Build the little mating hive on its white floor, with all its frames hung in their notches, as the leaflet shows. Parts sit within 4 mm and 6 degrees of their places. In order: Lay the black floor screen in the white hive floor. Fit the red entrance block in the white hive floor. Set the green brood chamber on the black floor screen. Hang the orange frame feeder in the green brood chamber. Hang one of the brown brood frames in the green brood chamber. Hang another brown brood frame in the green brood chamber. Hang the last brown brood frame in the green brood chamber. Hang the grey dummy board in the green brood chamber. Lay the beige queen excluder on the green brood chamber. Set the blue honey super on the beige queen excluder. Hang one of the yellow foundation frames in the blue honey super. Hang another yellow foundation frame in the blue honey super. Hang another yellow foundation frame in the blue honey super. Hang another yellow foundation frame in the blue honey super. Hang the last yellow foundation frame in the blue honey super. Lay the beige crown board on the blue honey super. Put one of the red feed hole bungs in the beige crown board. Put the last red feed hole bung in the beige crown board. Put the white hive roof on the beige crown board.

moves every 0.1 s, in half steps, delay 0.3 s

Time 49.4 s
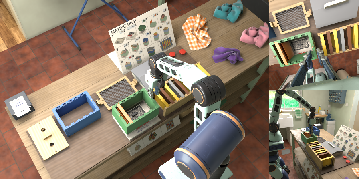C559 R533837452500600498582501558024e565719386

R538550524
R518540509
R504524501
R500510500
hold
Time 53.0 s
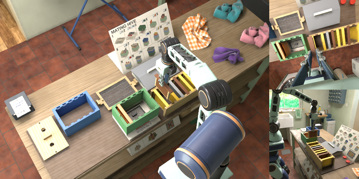C559 R535816454501600500581499558017e568717378

R404504444
R404512444
R411520449
R420528454
R446538468
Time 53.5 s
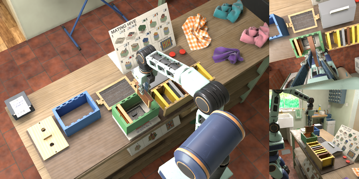C559 R511815441501600500581499558017e565717376

R473550484
R491568495
R500584500
R500582502
R502568502
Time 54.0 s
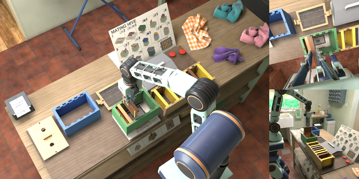C559 R496826432501600499581500558017e559719380

R502546500
R500526498e496506515
R500508500
hold
R500500500
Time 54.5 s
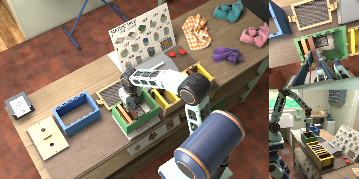C559 R496844432500600499581500558017e553722388

hold
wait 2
R500502500500502500500
R502506500
R502512500
R500516500
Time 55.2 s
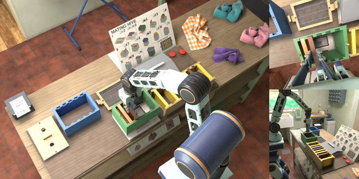C559 R496844432500600499581500558017e553722389

R500514500
R500510500
hold
hold
hold
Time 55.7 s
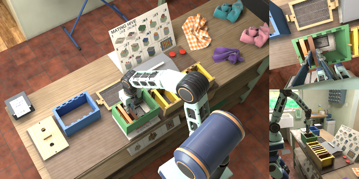C559 R496848432500600499582500558017e552723390

R500500500500500500510
R500500500500500500506
hold
hold
hold
hold
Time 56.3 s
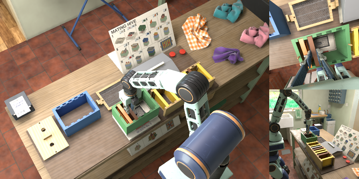C559 R496848432500600499582500558023e552723390

R500490500
R502476500
R511460504
R525454514
R547460531
R570470546
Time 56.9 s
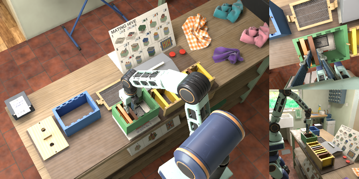C559 R497844432500600499582500558023e553723389

R583482552
R588494555
R588502555
R588504555
R588506555
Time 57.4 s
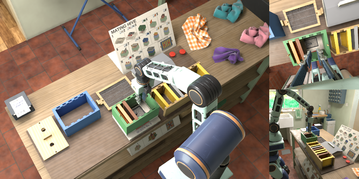C559 R516836444500600499582501558023e562720385

R588508557
R588512557
R590514555
R588514555
R588516555
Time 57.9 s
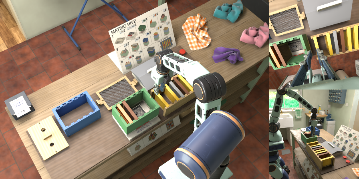C559 R540838459500600499582501558023e566720390

R583520554
R579526550
R563532541
R542534526
R520528511
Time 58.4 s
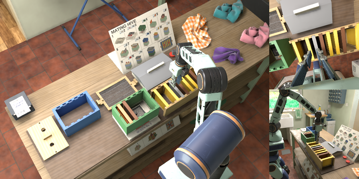C559 R563843473500600499582501558023e571724401

R507518505
R500508500
hold
hold
hold
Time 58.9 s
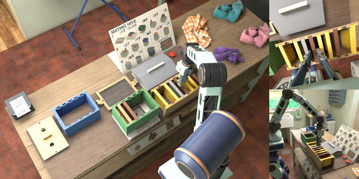C559 R569850477500600499582501558023e572727406

hold
R500512500
R500524500
R500530498
R500526498
R500518500
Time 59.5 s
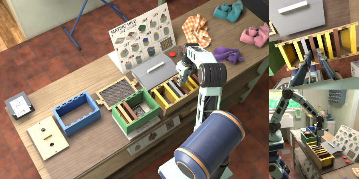C559 R569850477500600499582500558023e572727407

R500510500
R500506500
R500502500
hold
R500498500500500500477
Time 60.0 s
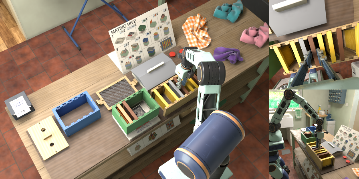C559 R569856477500600499582500558023e572729410

hold
R500500500
hold
hold
hold
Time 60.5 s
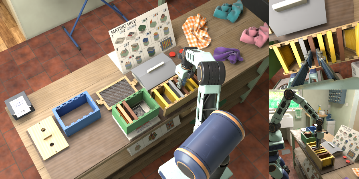C559 R569856477500600499582500558017e572729410

R500488500
R500474500
R500450500
R500430500
R500418500
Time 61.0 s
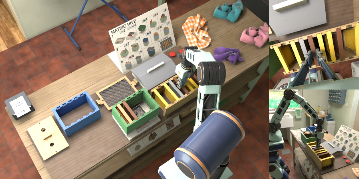C559 R569855477500600499582500558017e572729409

R498416498
R495420497
R489426494500498500500
R467436481
R444446466
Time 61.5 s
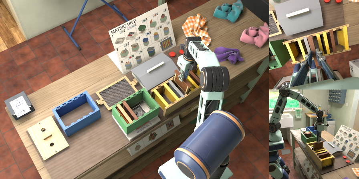C559 R569833476501600500582500558017e573723398

R426460453
R415472447
R410482445
R408486445
R408490443
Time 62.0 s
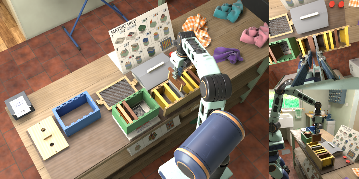C559 R556820469501600500581499558017e571720388

R410494445
R410496445
R408498443498500502500
R410500445
R413506447
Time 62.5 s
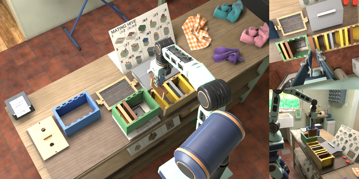C559 R528817452501600500581499558017e568718379

R422514453
R433524460
R458536474
R482548489
R498566498
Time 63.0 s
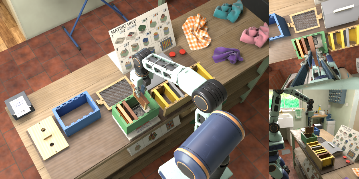C559 R506820439501600500581500558017e563718379

R502580502500502500500
R500576502
R500564500
R502542500
R502522500
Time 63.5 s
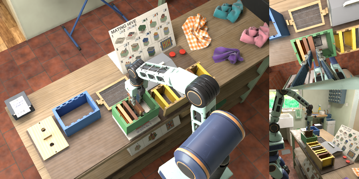C559 R504838437500600499582500558017e558721386

R500508500
hold
hold
hold
hold
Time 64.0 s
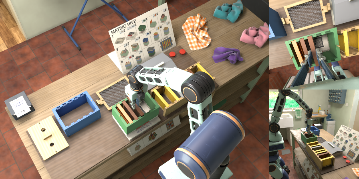C559 R504844437500600500582500558017e556722389

R502502500
R502506500
R502512502e502504512
R500516502
R500514500
R500510498
hold
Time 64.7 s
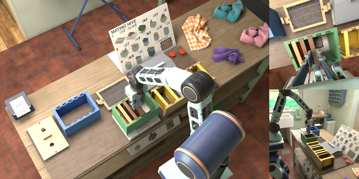C559 R504846437500600499582500558017e556723391

hold
hold
R500500500500500500510
R500500500500500500506
hold
hold
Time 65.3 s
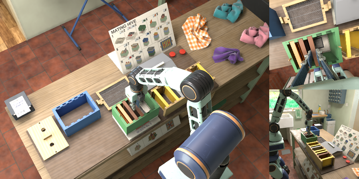C559 R504848437500600500582500558017e556723391

hold
hold
R500488500
R502474502
R513460508
R527454518
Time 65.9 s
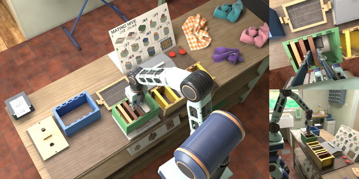C559 R504848437500600499582500558023e556723391

R552460534
R576472549
R590486555
R592492558
R592498558
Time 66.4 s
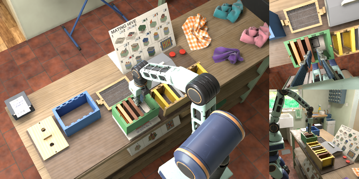C559 R512837443500600500582500558023e562720386

R590502559
R590506559
R592506560
R592508558
R590510559
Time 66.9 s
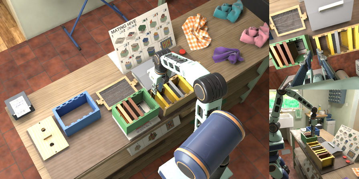C559 R538836458500600499582501558023e568720390

R590510559
R592512558
R592514558
R590516559
R588520557
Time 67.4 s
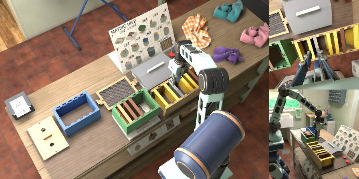C559 R563839474500600499582501558023e573724401

R585524553
R570530544
R548532533
R523526517
R507518505
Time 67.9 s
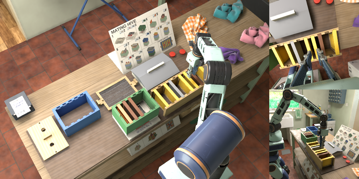C559 R587844489500600498582501558023e580732414

R500510500
hold
hold
hold
hold
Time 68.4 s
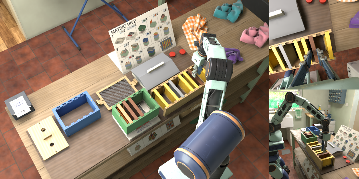C559 R591850492500600499582501558023e582735417

R500512500
R502524500500498500500
R502530500e510510511
R500528500
R500520498
R500510500
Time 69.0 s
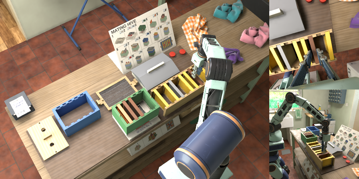C559 R592853492500600499581500558023e582736419

R500504500
hold
hold
R500498500500500500477
hold
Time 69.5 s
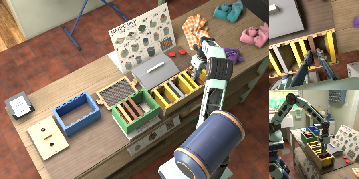C559 R591857492500600499581500558023e583737420

hold
hold
hold
hold
hold
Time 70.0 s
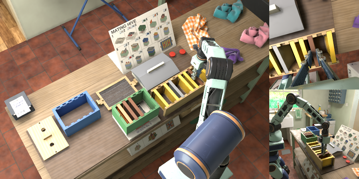C559 R591857492500600499581500558017e583737420

hold
R500488500
R500472500
R500446500
R500426500
R500414498
R498412498
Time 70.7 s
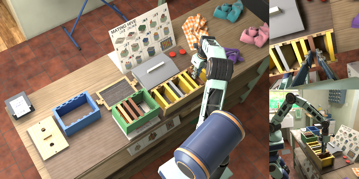C559 R591852492500600499581500558017e583736419

R493412497
R484414490
R462424476
R437438459
R419454448
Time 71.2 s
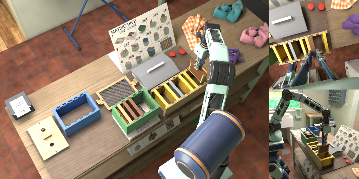C559 R590827491500600500581500558017e581728408

R410468443
R408482443
R408490442498500502500
R406494440
R406496440
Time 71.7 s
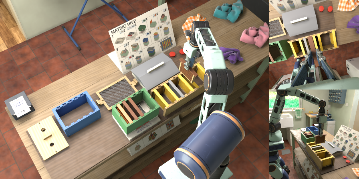C559 R569815478501600500581499558017e574721393

R406500442
R406504442
R406504442
R408506440
R408508442
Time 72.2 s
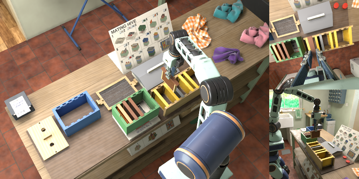C559 R543814462500600500581500558017e570718382

R408512442
R415518447
R426526455
R453536471
R480546487
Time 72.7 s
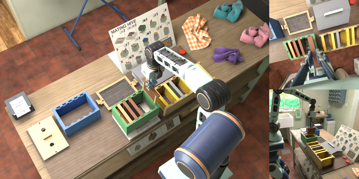C559 R518817447501600500581500558017e567718379

R493564497
R498580500
R500580500500500500500
R500568500
R502546500
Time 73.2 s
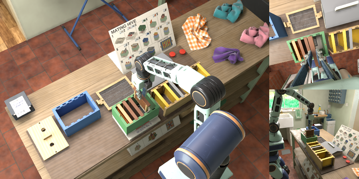C559 R511833443500600499581501558017e562720385

R502524500
R500508500
R500502500
hold
hold
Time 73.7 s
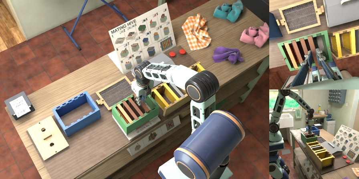C559 R511844442500600499581501558017e560722390

hold
R500502500
R502504500
R502508500
R502510500
R500512500
R500512500
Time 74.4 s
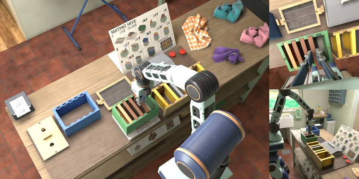C559 R511845442500600499581501558017e560722391

R500510500
R500508500
hold
hold
hold
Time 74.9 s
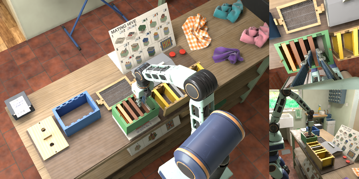C559 R512848442500600499581501558017e559722392

R500500500500502500510
R500500500500502500506
R500500500500500500500
hold
hold
hold
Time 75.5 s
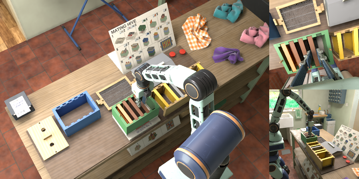C559 R512848442500600499582501558023e559723392

R500490500
R502476502
R509460505
R518452511
R542456524
R565468538
R578486547
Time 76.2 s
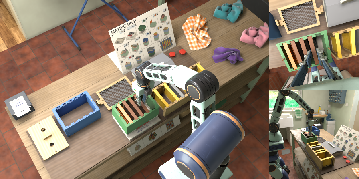C559 R513842443500600499582501558023e561721388

R585498552
R587508549
R589512549
R587516551e523508529
R585518552
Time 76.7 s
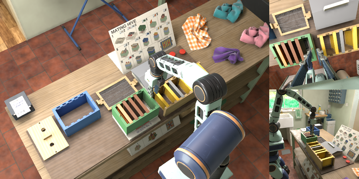C559 R532836454500600499582501558023e567720388

R583526550
R576530545
R558536533
R538538520
R516530510
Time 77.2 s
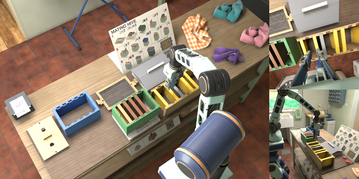C559 R555842468499600499582501558023e573723398

R505518503
R500508500
hold
hold
hold
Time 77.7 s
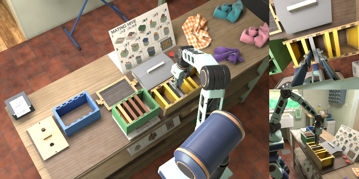C559 R562849472500600499582501558023e574726403

hold
R498512500
R498524500
R498528500
R498526500
